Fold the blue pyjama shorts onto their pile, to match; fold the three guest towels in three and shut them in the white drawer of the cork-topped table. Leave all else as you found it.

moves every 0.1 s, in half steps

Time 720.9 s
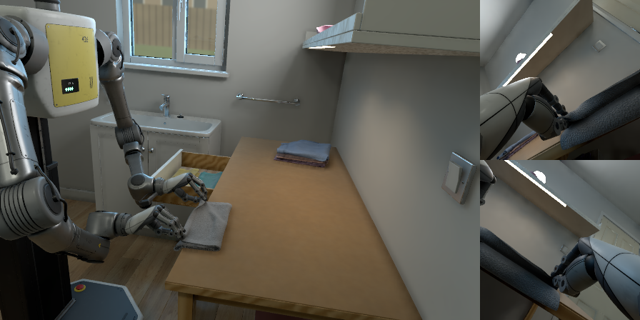C519 R469636457588547491546412496000t517542632i525551635m504549635r488551631e405587392 L480636515584554502446584499000t516464633i525448635m503451634r488449631e390606590

Rt500512496i498497498m502505500r500508501 Lt501485495i499502498m503496500r500493501
R498498501t499496500i500512500m501512500r500519502 L496498500t500499500i501488500m502487501r500481503
R497498502t498487502i501517500m500515500r501513500 Lt499506501i500483501m502484501r500487500
R496496500t497484503i499516500m500515500r501508499 L494496501t498509502i499484500m502485500r500492499
R496496500503502501500t498490502m500511500r500505499 L494496501498500501500t499507501m501490500r500495498
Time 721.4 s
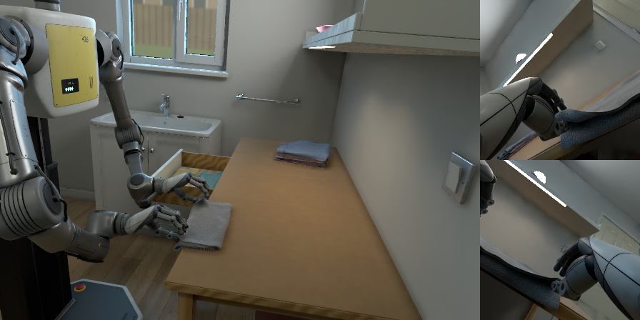C519 R469636457588547491546412496023t515531634i525570635m507568635r489568632e405587392 L479636515584554502446584499022t515469634i525430635m507431635r488433632e389606590

R496498500t500498500i500502500m500505500 Lt500502500i499497500m500496500
Rt500501500i500499500 Lr500497500
Li500501500
R498498501 L497498499
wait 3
R494498501499500498500t500499500i500501500r500501500 L492500503t500501500i500499500m500499500r500498500
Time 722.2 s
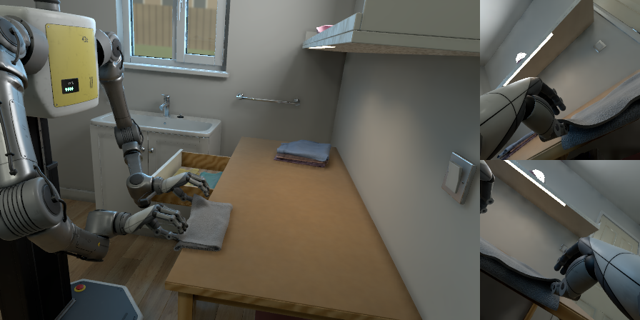C519 R468636457588547491547412494024t515530634i525571635m507571635r489571632e404587392 L479636515584555502445584499025t515470634i525429635m506429635r488429631e389606590

R488498503t499496500i500504500m500504501r500504500 L485500502t499505500i500495500m500495500r500495500
R481498507499498498500t499493500i500507500m500507501r500507500 L478500502501496497500t499508500i500492500m500492500r500492500
R478498509498498497500t499492499i500508500m500508500r500508500e483510503 L473498503t499507500i500492500m500492500r500492500
R478500509t499495500e477514505 L472500501501496497500
R478502509500500496500e475516506 L473500503501494497500
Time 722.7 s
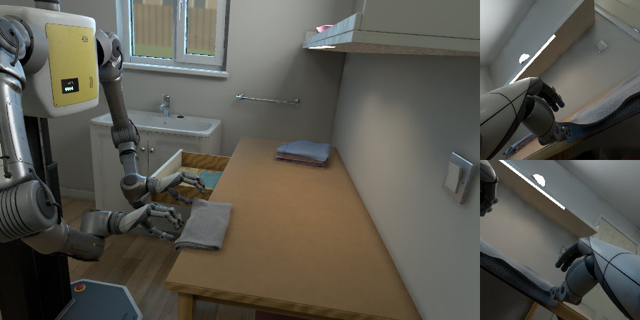C519 R464636459589545491545411496042t514522634i525580635m507580635r489580632e401589393 L473636516585553504447585497042t514478634i525420635m506420635r488419631e385606590

R479502511500500496500t500499500e476516508 L472504501500494496500
R479504511500500493500e476518510 L473504503501492494500
R479508511499500491500e475520516 L475510502500492493500
R480514513499500491500e476520518 L477514500500492493500
R483514511499500494500 L480514498500492493500
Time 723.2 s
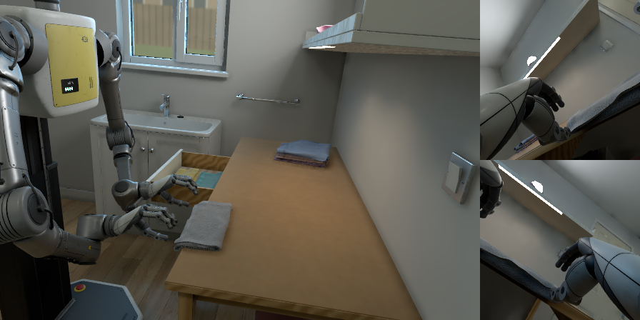C519 R459638461592539490539408496043t514521634i525580635m507580635r489581632e395594396 L467638516587549510452587494043t514478634i525419635m506419635r488419631e381608586

R486510508500500496500 L486510500501494494500
R493504504 L491504501
hold
L498500501
hold
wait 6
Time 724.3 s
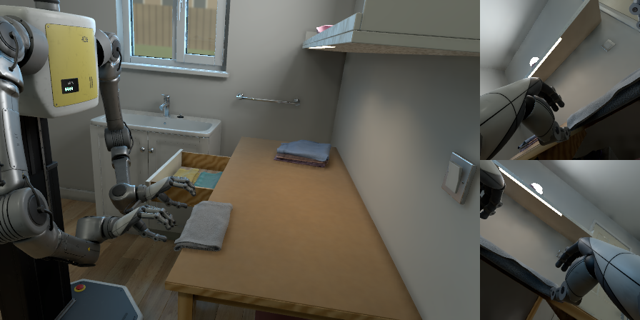C519 R458639462592538490538407496043t514521634i525580635m507580635r489581632e393596398 L466639516587547512453588494043t514478634i525419635m506419635r488419631e380608584

R499500503500498496500t499497500i500504500m500504500r500504500 L500500500500500496500t499504500i500497500m500497500r500497500
R499504503500498493500t499493500i500507500m500507500r500507500e489508509 L501502497501500490500t499507500i500494500m500494500r500494500
R502506503498500489500t498490500i500510500m500510500r500510500 L500506493503498486500t498509500i500491500m500491500r500491500
R505508504498500489500t498490500i500509500m500509500r500509500e486514518 L501508490504498483500t498510500i500490500m500490500r500490500
R506508506499500487500 L504508491503500482500
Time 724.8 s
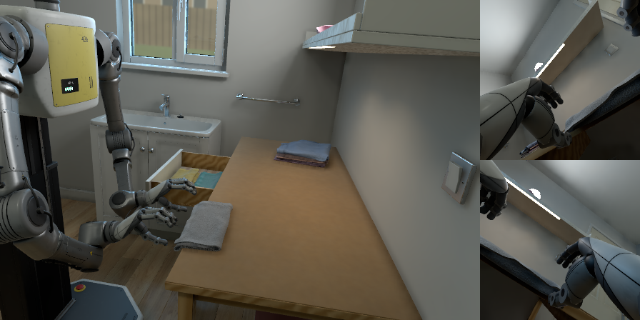C519 R459640463595531491531405497065t512510634i525592635m507592635r488592632e392598400 L467640515592537514463593495065t512489634i525408635m506408635r488408631e383609581

R507508503499500487500 L506508494503500482500i500497500m500497500
R508506502500500488500 L507508496502500485500t500501500
R511506498500500493500e495508515 L510508496500500488500
R513508499500500496500e490508511 L511508498
R513508499e492508510 L513508499
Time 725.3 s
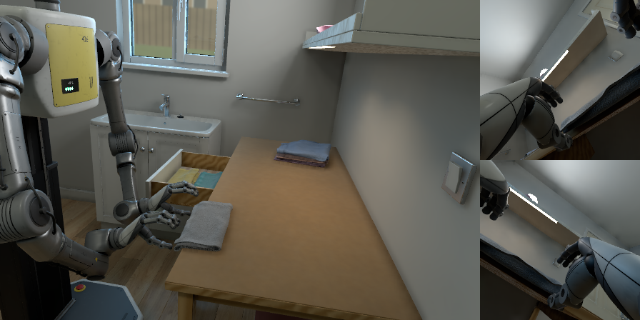C519 R462642463597523491523403498068t512508634i525593635m507593635r488593632e391600405 L469642514595527514473596496069t512492634i525407635m506407635r488406631e387610575

R515508498 L515508498500500500500
R518506498 L518506498
R520504497 L518504498
R518502498 L519502500
R518498498 L520498497
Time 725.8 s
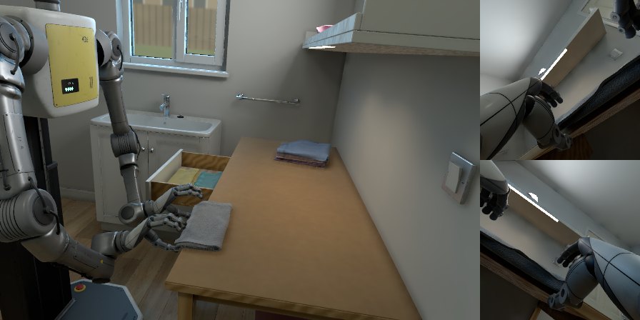C519 R467644462597523491523403498068t512508634i525593635m507593635r488593632e392601407 L474644513595527514473596496069t512492634i525407635m506407635r488406631e391610573

R518494498 L520496497
R518494498 L518494498
R513492499 L513492499
R509488499 L509488499
R503484501 L503484501
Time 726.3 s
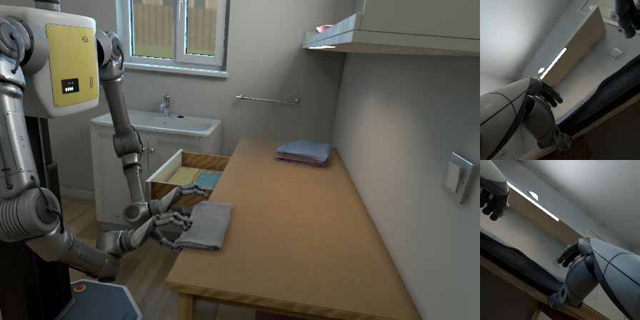C519 R471642462597523490523403498068t512508634i525593635m507593635r488593632e394600406 L478642512595528514473596496069t512492634i525407635m506407635r488406631e393610572

R500480500 L500480500
R498478501 L498478501
R500478500 L498478501
R498478501 L498478501
R498478501 L500478500
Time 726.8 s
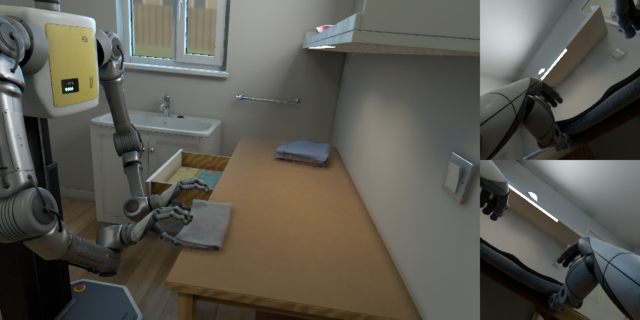C519 R471637462597524490523403498068t512508634i525593635m507593635r488593632e394598403 L478637512595528514473596496069t512492634i525407635m506407635r488406631e393609575

R500480500 L500480500
R500484500 L498484501
R500486500 L498488501
L498492501
hold
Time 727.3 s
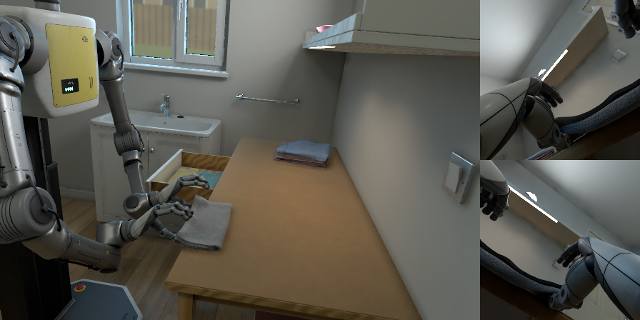C519 R471634462597523491523403498068t512508634i525593635m507593635r488593632e395597401 L479634512595528514473596496069t512492634i525407635m506407635r488406631e393609577

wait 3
R498500501t501503500i500497500m500497500r500497500 L498500501t500497500i500503500m500503500r500503500
R498502501t501505500i500495500m500495500r500495500 L498502501t501495500i500505500m500505500r500505500
R498502501t501505500i500495500 L498502501i500505500m500505500r500505500
R498502501t501504500i500495500m500495500r500495500 L498502501t501496500i500505500m500505500r500505500
R498502501t501504500i500495500m500495500r500495500 L498502501t501496500i500505500m500505500r500505500
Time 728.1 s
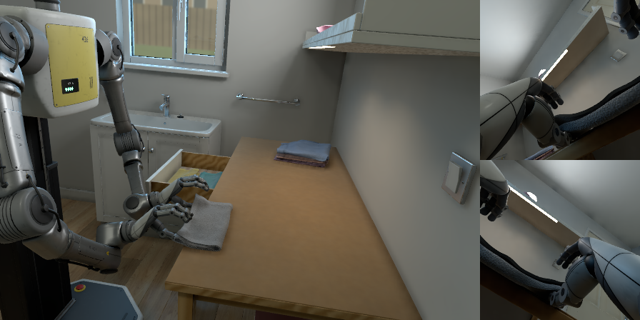C519 R471635462597523491523403498058t512513634i525587635m507587635r488588632e395597401 L479635512595527514473596496058t512487634i525413635m506413635r488412631e393609577

R498504501t501504500i500495500m500495500r500495500 L498502501t501496500i500505500m500505500r500505500
Rt501504500i500495500m500495500r500495500 L498502501t501496500i500505500m500505500r500505500
R498502501t501504500i500495500m500495500r500495500 L497504499t501496500i500505500m500505500r500505500
R498502501t501504500i500495500m500495500r500494500 Lt501496500i500505500m500505500r500505500
R498504501t501504500i500495500m500495500r500494500 L500502500t501496500i500505500m500505500r500505500
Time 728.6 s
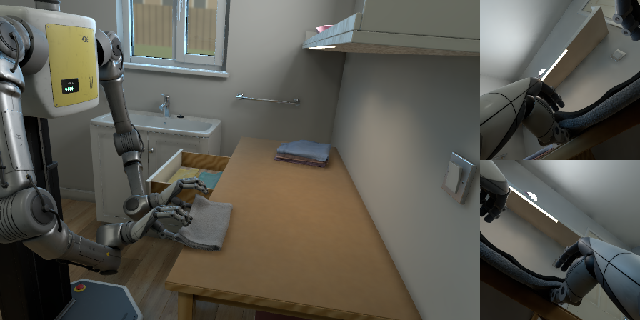C519 R471636462597523491523403498043t513519634i525579635m507579635r489579632e395598402 L478636512595527514473596496044t513481634i525421635m506421635r488420631e393609576

Rt501504500i500495500m500495500r500494500 L500502500t501496500i500505500m500505500r500505500
R500502500t501504500i500495500m500495500r500494500 L498504501t501496500i500505500m500505500r500505500
R500502500t501504500i500495500m500495500r500494500 Lt501496500i500505500m500505500r500505500
R498502501t501504500i500495500m500495500r500494500 L498502501t501496500i500505500m500505500r500505500
R498502501t501504500i500495500m500495500r500494500 L498502501t501496500i500505500m500505500r500505500
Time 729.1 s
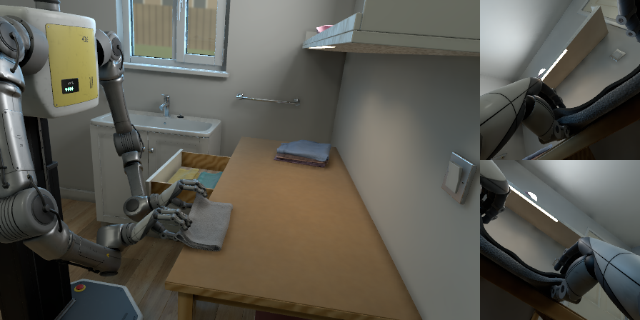C519 R472637462597523491523403498029t514525634i525571636m507571635r489569632e394598403 L479637512595527514473596496029t514475634i525429635m506429635r488428631e393609576

R497504499t501504500i500495500m500495500r500494500 L498504501t501496500i500505500m500505500r500505500
R497504499501500502500t501504500i500494500m500495500r500494500 Lt501496500i500505500m500505500r500505500
R498502501t501505500i500494500m500495500r500494499 L497502499t501496500i500505500m500505500r500505500
R498502501t501505500i500494500m500495500r500494499 L497502499t501496500i500506500m500505500r500505500
R500502500t501505500i500494500m500495500r500494500 L498502501t501496500i500506500m500505500r500505500
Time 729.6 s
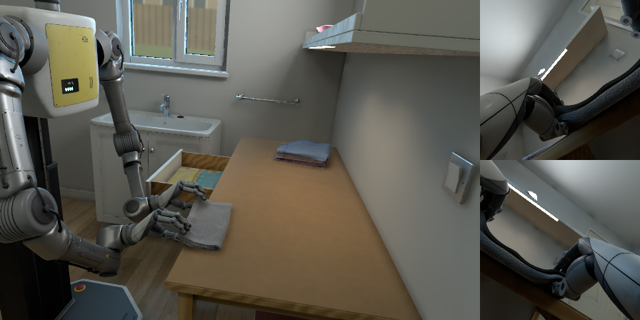C519 R471638462597524491524403497014t516532634i525562636m507563635r489560631e394598403 L478638512595527514473596496015t515469634i525437636m506437636r488436632e393609575

R498502501t501505500i500494500m500495500 L498502501t501496501i500506500m500505500r500506500
R498502501t501505500i500493499m500495500r500495500 L498504501t501496501i500506500m500505500r500506500
R498502501t501506500i500493499m500495500r500495500 Lt501494500i500507500m500506500r500506500
R500502500t501507500m500494500 L500502500t501491499i500508498m500506499r500506500
Rt501503499m499493499 Lt501495499m500507499r500505500
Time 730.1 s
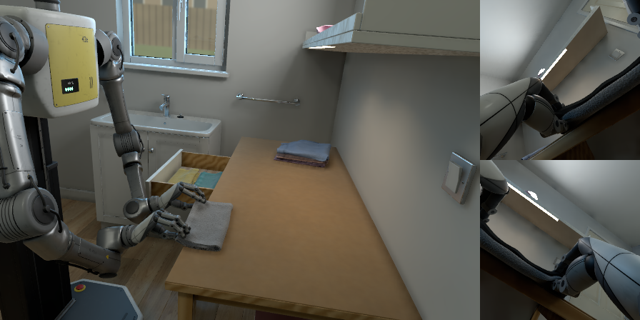C519 R472639462597524491524403497006t516534636i526555636m507557637r489552632e394598404 L478639512595527514473596496007t516467636i526444636m506443637r488445632e393609574

R498500501t502513497i498493498m499495498 Lt502482495i497510496m500505497
Rt503527491i496486494m499492495 Lt504468489i495516494m500509495
Rt505539484i494481491m499489493 Lt506458482i494520490m499511493
Rt505541482i494480490m499488493 Lt505459483
Rt505540482i494481491 Lt505461483
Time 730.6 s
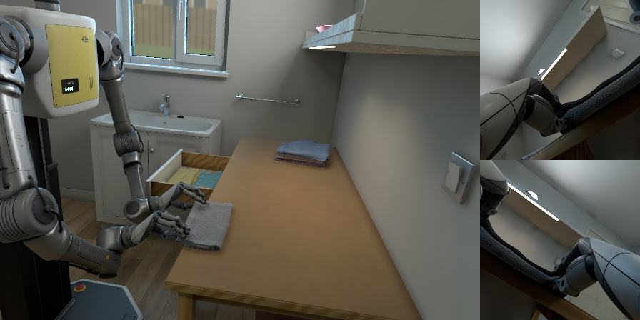C519 R472639462597524491524403497003t516535635i526553635m506556636r489552632e394599404 L479639512595527514473596496003t516464635i526445636m506445636r488448632e393609574

Rt505539482m499487493 Lt505462483
Rt505539483 Lt505462483
Rt505539483 Lt505462483
Rt505539483 Lt505462483
R498496501498502501500t505539483 L498498501t505462483
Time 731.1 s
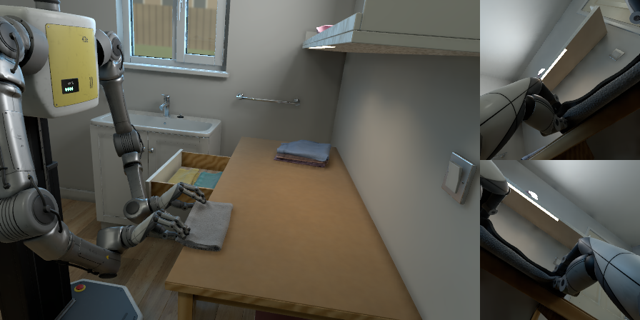C519 R472639462597524491524403497003t516536635i525554636m505556636r489552632e394599404 L479639512595527514473596496003t516463635i525444636m506444636r488448632e393609574

R500490500500502504500t505539483 L498492501500500504500t505462483
R502484499502500511500t505539482 L500484500502500511500t505462483
R503474498502500515500t505539482 L503474501502500515500t505462483
R504468500503500520500t505539482 L506468501503500520500t505462483
R504464500502500522500t505539482e504476462 L506462501504500521500t505462483
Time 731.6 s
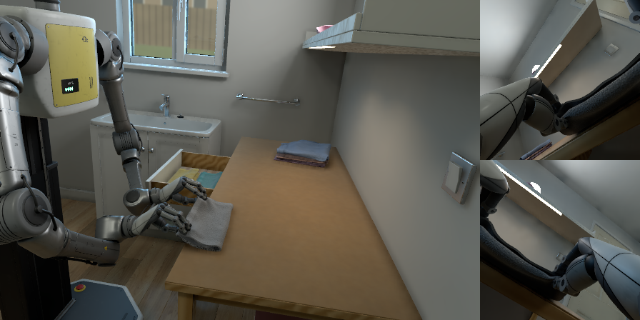C519 R473634461593536490536407496003t516536635i525554636m505556636r489552632e394596398 L480634512591539514461592498003t516463635i525444636m506445636r488448632e391609579

R504462500503500524500t505539482e507476462 L506462499504500521500t505462483
R506462499503500524500t505539483 L506464499502500522500t505462483
R509464499503500524500t505539483 L507464500502502522500t505462483
R509464499502500522500t505539482 L507464500502502522500t505462483
R510464501502502522500t505539482 L509464499504500521500t505462483i494522490
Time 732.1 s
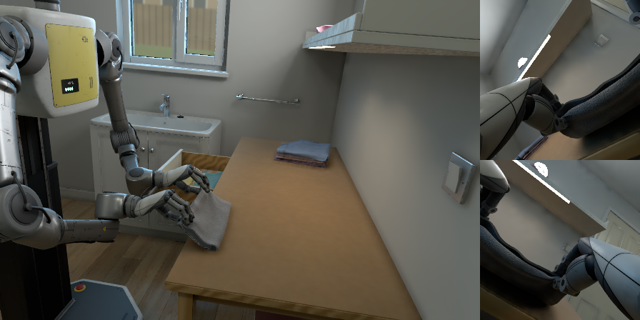C519 R475626461583556491555417494003t516536635i525553635m505555636r489552632e394590390 L481626512581556515443582501003t516463635i525445636m506445636r488448632e387608582

R511464498502502522500t505539482 L511464498504500521500t505462483
R512464500505500523500t505539482 L511464498502500522500t505462483m500512494
R513464499505500523500t505539482i495480490e514480482 L512466500503500524500t505461483i493521490
R512464500503500524500t505539482e518480484 L512466500503498524500t505461482m500513494
R513464499502500522500t505539482e519480486 L513464499503498524500t505461482
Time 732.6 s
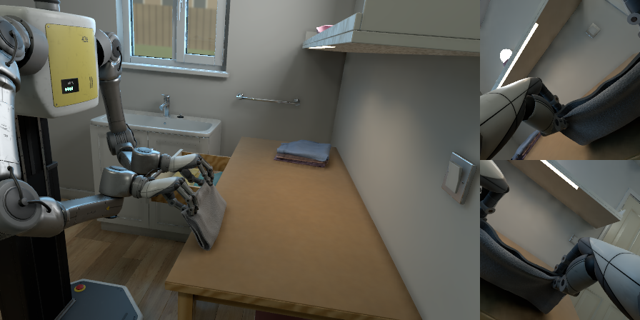C519 R477618461569572493571431491002t516536635i525553635m505555635r489552632e397586385 L484618512568571517427569503002t516464635i526446636m508445636r488448632e385609578

R511466498502500522500t505539482e517482489 L513466499503498524500t505460482
R511466498502500522500t505539482e521482492 L511466498502500522500t505460482e524502473
R510466501503500524500t505539482e522482493 L509468499504500521500t505460482e542498483
R510468501503500524500t505539482e526482496 L510468501505500523500t505460482e555496489
R510468501503502524500t505539482e528482496 L510468501503500524500t505460482e555494482
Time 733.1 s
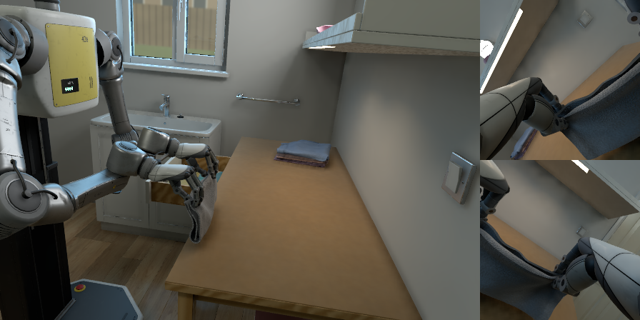C519 R480611460553585496584447489002t516535635i525553635m505555635r489552632e402581383 L487611511552583520415552505002t516464635i526446636m509445636r488448632e392609573

R509470499503502524500t505539482 L509470499503500524500t505460482e557494481
R507470500502500522500t505539482 L508472497503500524500t505460482e562490482
R506476499502500518500t505539482 L506476499503500520500t505460482e553490483
R504482500501500513500t505539482 L503482501502500515500t505460482e534494483
R501490502501500509500t505540482 L501490502t505460482e516496488
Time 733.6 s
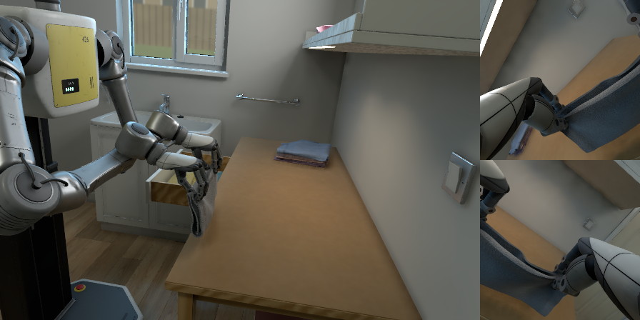C519 R482606460538592497592462488002t516535635i525553635m505554635r489552632e408577382 L488606511537590522407537506002t516464635i526447636m509445636r488448632e404608569

Rt505540482 Lt505460482
Rt505540482 Lt505460482
Rt505540482 L497498502t505460482
Rt505540482 Lt505460482
Rt505540482 Lt505460482
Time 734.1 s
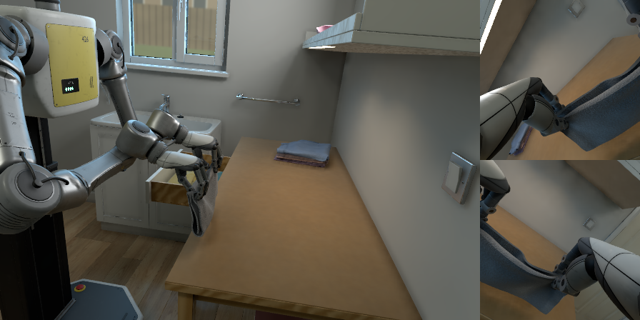C519 R481605460537593498592463488002t516535635i525553635m505554635r489552632e409577382 L488605511537590522407537506002t516464635i526447636m509445636r488448632e405608568

Rt505540482 Lt505460482
Rt505540482 Lt505460482
Rt505540482 Lt505460482
Rt505540482 Lt505460482
Rt505540482 Lt505460482
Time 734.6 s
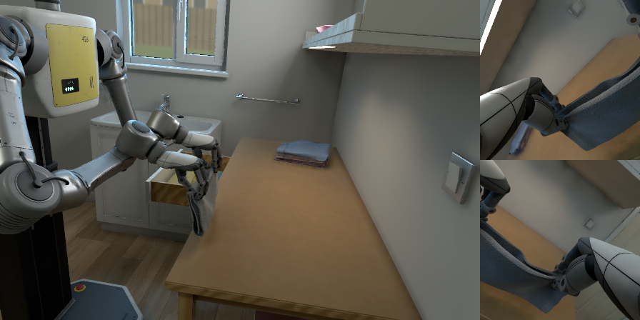C519 R481605460537593498592463488002t516535635i525553635m505554635r489552632e409577382 L488605511537590522407537506002t516464635i526447636m509445636r488448632e405608568

Rt505540482 Lt505460482
Rt505540482 Lt505460482
Rt505540482 Lt505460482 B499502500
Rt505540482 Lt505460482 B498508500
Rt505540482 Lt505460482 B497516500
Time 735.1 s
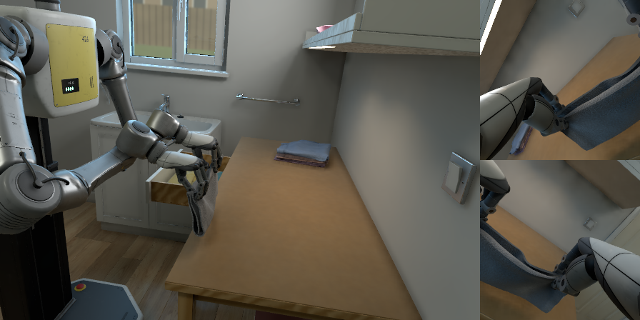C519 R481606461537593498592463488002t516535635i525553635m505554635r489552632e408577383 L488605512537590522407537506002t516464635i526447636m509445636r488448632e405608569

Rt505540482 Lt505460482 B495524500
Rt505540482 Lt505460482 B493531500
Rt505540482 Lt505460482 B492538500
Rt505540482 Lt505460482 B491545500
Rt505540482 Lt505460482 B490551499
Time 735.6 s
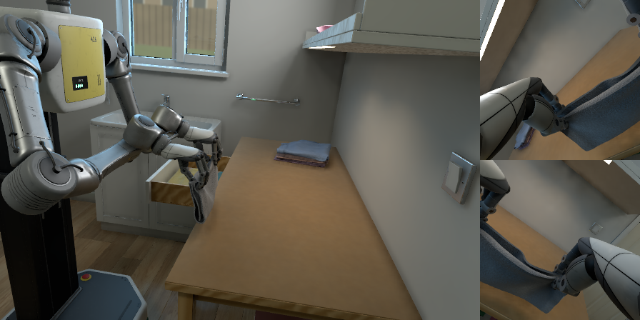C519 R480605481537593498592463488002t516535635i525553635m505554635r489552632e408577400 L487605531537590522407537506002t516464635i526447636m509445636r488448632e404608587

Rt505540482 Lt505460482 B488556499
Rt505540482 Lt505460482 B487561500
Rt505540482 Lt505460482 B486565500
Rt505540482 Lt505460482 B486569500
R498498501t505540482 Lt505460482 B485572500
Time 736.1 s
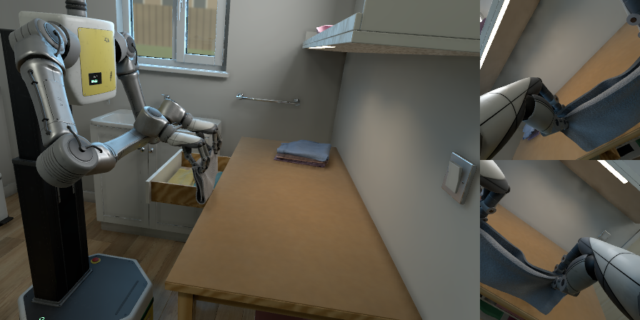C519 R478605514537593498592463488002t516535635i525553635m505554635r489552632e405577432 L485605565537590522407537506002t516464635i526447636m509445636r488448632e402608619

Rt505540482 Lt505460482 B484574500
Rt505540482 Lt505460482 B484575500
Rt505540482 Lt505460482 B484575500
Rt505540482 Lt505460482 B485574499
Rt505540482 Lt505460482 B485573499
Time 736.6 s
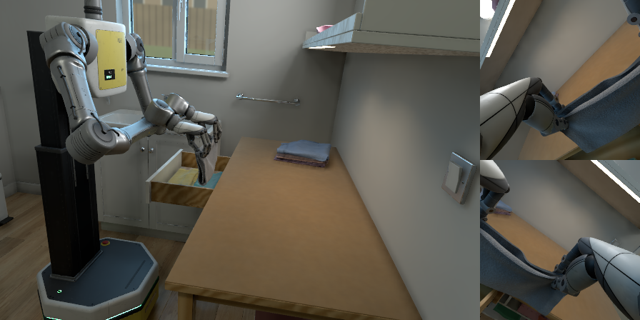C519 R475605553537593497592463488002t516535635i525553635m505554635r489552632e403577471 L483605603538590521407537506002t516464635i526447636m509445636r488448632e399608657

Rt505540482 Lt505460482 B485570500
Rt505540482 Lt505460482 B486567500
Rt505540482 Lt505460482 B487564500
Rt505540482 Lt505460482 B488559500
Rt505540482 Lt505460482 B488554500
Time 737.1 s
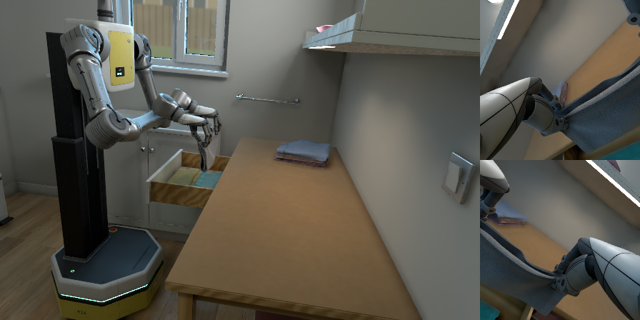C519 R474605586537593497592463488002t516535635i525553635m505554635r489552632e401577505 L481605637537590521407537506002t516464635i526447636m509445636r488448632e397608692

Rt505540482 Lt505460482 B490548500
Rt505540482 Lt505460482 B491542500
Rt505540482 Lt505460482 B493535500
Rt505540482 Lt505460482 B494528499
Rt505540482 Lt505460482 B496520500
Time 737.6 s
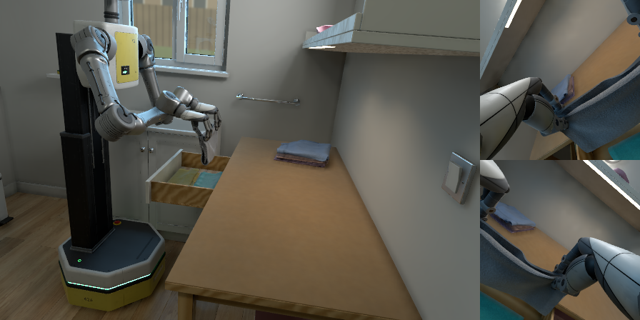C519 R472605606537593497592463488002t516535635i525553635m505554635r489552632e399577526 L480605656537590521407537506002t516464635i526447636m509445636r488448632e396608713

Rt505540482 L498498497501500502500t505460482 B497512500
Rt505540482 Lt505460482
Rt505540482 Lt505460482
Rt505540482 Lt505460482
Rt505540482 Lt505460482
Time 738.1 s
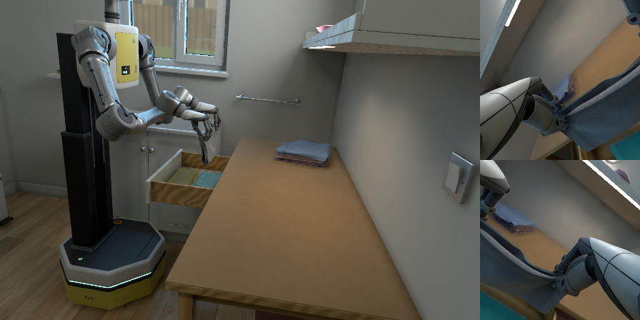C519 R472606607537593497592463488002t516535635i525553635m505554635r489552632e399577529 L479605658537590522407536506002t516464635i526447636m509445636r488448632e396608715

Rt505540482 Lt505460482
Rt505540482 Lt505460482
Rt505540482 Lt505460482
Rt505540482 Lt505460482
Rt505540482 Lt505460482
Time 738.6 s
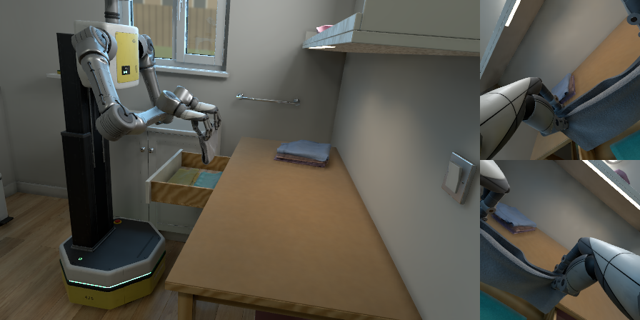C519 R472605607537593497592463488002t516535635i525553635m505554635r489552632e399577529 L479605658537590522407536506002t516464635i526447636m509445636r488448632e396608715

Rt505540482 Lt505460482
Rt505540482 Lt505460482
Rt505540482 Lt505460482
Rt505540482 Lt505460482
Rt505540482 Lt505460482
Rt505540482 Lt505460482
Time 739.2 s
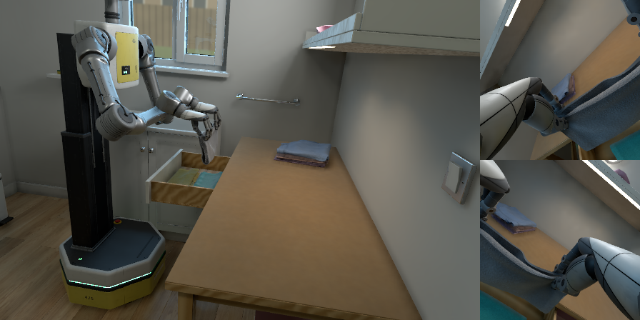C519 R472605607537593497592463488002t516535635i525553635m505554635r489552632e399577529 L479605658537590522407536506002t516464635i526447636m509445636r488448632e396608715

Rt505540482 Lt505460482
Rt505540482 Lt505460482
Rt505540482 Lt505460482
R498502501t505540482 L499502503t505460482
R503508501t505540482 L501508502t505460482
R506516501501500502500t505540482 L506518501499500503500t505460482
R508524502t505540482 L508524502t505460482
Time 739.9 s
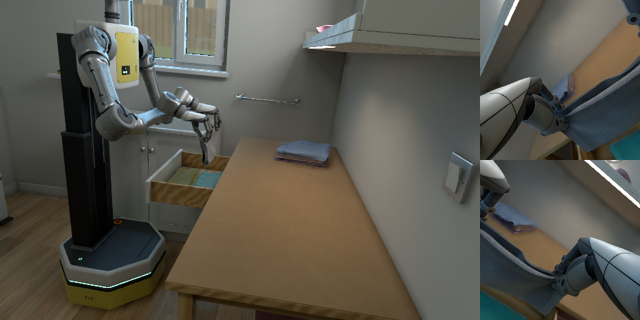C519 R473607607537593498592463488002t516535635i525553635m505554635r489552632e399577529 L480607658536591522407536506002t516464635i526447636m509445636r488448632e396608716

R508528502499500503500t505540482 L510528501499500503500t505460482
R508528502499500503500t505540482 L508528502t505460482
R508528502500500504500t505540482 L508528502501500502500t505460482
R508528502t505540482e504500502 L508528502500500504500t505460482
R508528502t505540482 L508530502t505460482
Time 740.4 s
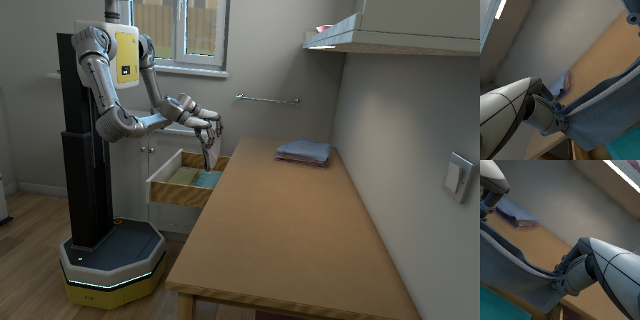C519 R475615607534594498593466487002t516535635i525553635m505554635r489552632e398579531 L482615658534591522406534506002t516464635i526447636m509446636r488448632e395608716

R507528500501498502500t505540482 L508528502t505460482
R507530500502498503500t505540482 L508530502501500502500t505460482
R507528500t505540482 L507528500t505460482e507498503
R507528500499500503500t505540482 L507528500499500503500t505460482e508498505
R506528501499500503500t505540482 L507528503499500503500t505460482
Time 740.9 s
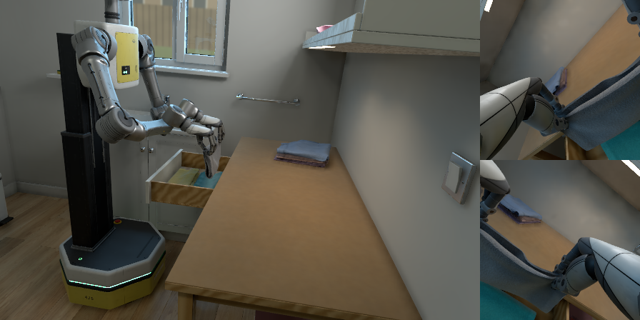C519 R478623607533595499594467488002t516535635i525553635m505554635r489552632e398580532 L485623658532592523405532506002t516464635i526447636m509446636r488448632e395608717

R507528500500500504500t505540482 L506528501499500503500t505460482
R506528501t505540482 L504530500500500504500t505460482
R506528499502500503500t505540482e503500505 L504530500500500504500t505460482
R504530500500500504500t505540482e506500506 L507530500500500504500t505460482
R507530500500500504500t505540482e507502507 L507530500500500504500t505460482
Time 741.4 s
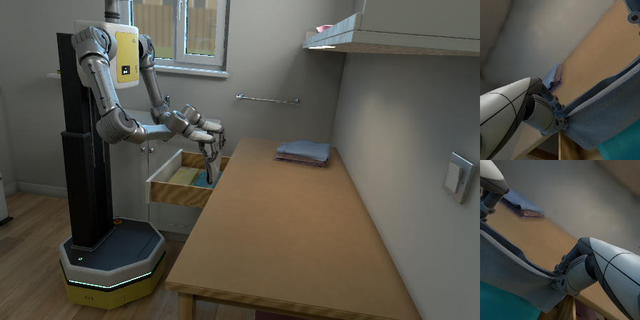C519 R480631607529596499595471488002t516535635i525553635m505554635r489552632e398581533 L487631658529593523404529506002t516464635i526447636m509446636r488448632e395607717

R506530501500500504500t505540482e505506508 L507530500500500504500t505460482
R506528501500500504500t505540482 L504530500499500506500t505460482
R504528500500500504500t505540482 L503530501499500506500t505460482
R501528502501500506500t505540482 L501528502501500506500t505460482
R500528500501500506500t505540482 L498528501501500506500t505460482
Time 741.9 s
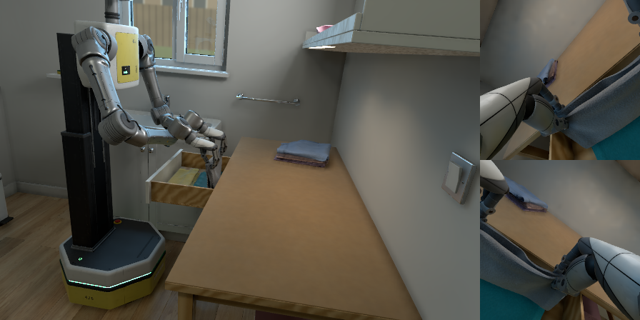C519 R481639607525597500596475488002t516535635i525553635m505554635r489552632e398583536 L488639658525594523403524506002t516464635i526447635m509446636r488448632e396608716

R496528500501500509500t505540482 L496526500500500507500t505460482e515494505
R491528501501500509500t505540482 L491528501501500509500t505460482e525490517
R486526504502500511500t505540482 L488526503502500511500t505460482e522490517
R483526503502500511500t505540482 L483526503500500512500t505460482
R482520502501500509500t505540482 L482520504501500509500t505460482
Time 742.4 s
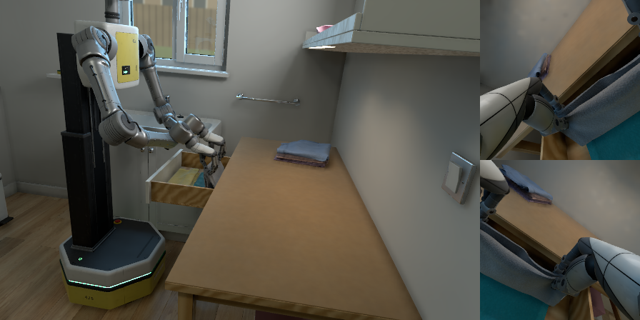C519 R479647607517598501598483487002t516535635i525553635m505554635r489552632e398584537 L486647658517595524402516506002t516464635i526447635m509446636r488448632e399606718

R482514502500500507500t505540482 L483516503501500506500t505460482
R488508503t505540482 L489508502500500504500t505460482
Rt505540482 Lt505460482
Rt505540482 L498498501t505460482
Rt505540482 Lt505460482
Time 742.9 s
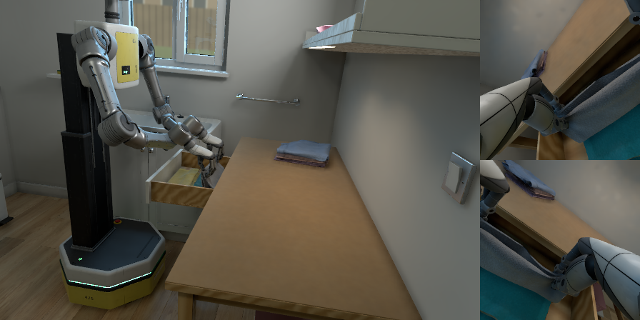C519 R477649607514599501598486487002t516535635i525553635m505554635r489552632e397585537 L484649658514596525401513506002t516464635i526447635m509446636r488448632e398607718

Rt505540482 Lt505460482
Rt505540482 Lt505460482
Rt505540482 Lt505460482
R498500501t505540482 L496502500t505460482
R496504500501500502500t505540482 L494504501499500503500t505460482
R491508501500500504500t505540482 L491508501500500504500t505460482
R488510500501500506500t505540482e504496500 L489512502501500506500t505460482
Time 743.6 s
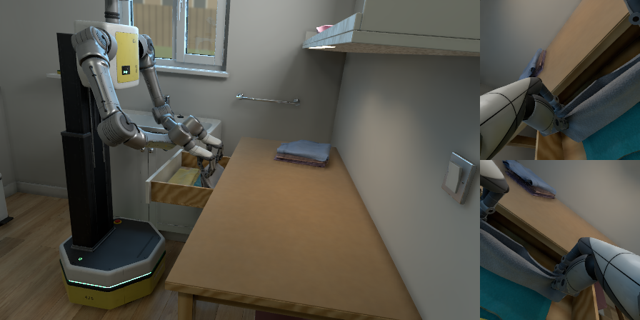C519 R476651607512599502598488487002t516535635i525553635m505554635r489552632e397585537 L482651658512596525401511506002t516464635i526447635m509446636r488448632e397607717

R488512503501500506500t505540482e504498500 L487514501501500506500t505460482
R487514501501500506500t505540482e503500501 L487514501501500506500t505460482
R485516502500500507500t505540482 L487514501500502507500t505459482
R485514502500500507500t505540482 L486514504t505459482
R486514504t505540482 L486514504500500504500t505459482
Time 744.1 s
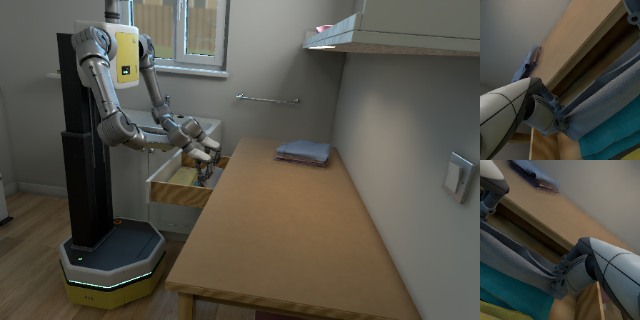C519 R472655608507600502599493487002t516535635i525553635m505554635r489552632e397585537 L479655659508596525400506507002t516464636i526447635m509446636r488448632e396607717

R485514502501500506500t505540482 L485516502501500506500t505459482
R487514501501500506500t505540482 L487514501500500507500t505459482
R487512501500500504500t505540482 L487514501t505459482
R485514502500500504500t505540482 L486514504500500504500t505459482
R483514503t505540482 L483514503t505459482
